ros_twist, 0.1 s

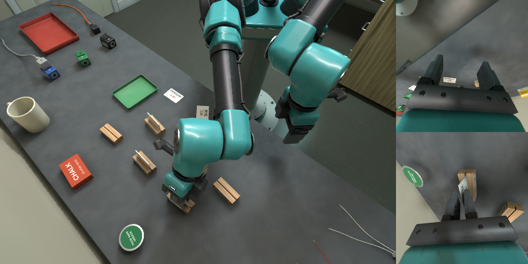R 920 -291 855, 29 -18 -94, -79 51 -34, 13. L 729 -30 909, 0 0 -100, 99 15 0, 72. Camera 1085 -234 1412, -53 -5 -84, -9 100 0

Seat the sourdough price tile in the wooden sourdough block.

right_twist: {linear: {x: -0.030, y: -0.006, z: 0.066}, angular: {x: 0.16, y: -0.01, z: -0.13}}
right_gripper: {position: 0.013}
left_twist: {linear: {x: 0.002, y: -0.004, z: 0.000}, angular: {x: 0.00, y: 0.00, z: 0.00}}
left_gripper: {position: 0.072}
